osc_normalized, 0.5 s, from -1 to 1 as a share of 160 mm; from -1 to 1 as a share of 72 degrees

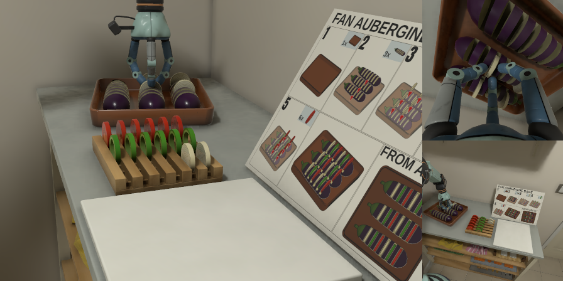R 552 193 74, -3 -10 -99, 22 97 -11, 23, tips 0 -19 147, 17 10 147, -17 10 147. Base. Camera 246 -970 346, 34 88 -33, 93 -36 2

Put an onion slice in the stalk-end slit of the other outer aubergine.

[-0.041, -0.396, 0.176, 0.009, -0.007, -0.165, 0.64, 0.000, -0.011, 0.000, 0.009, 0.006, 0.000, -0.005, 0.007, -0.002, 0.000, 0.000, 0.000]
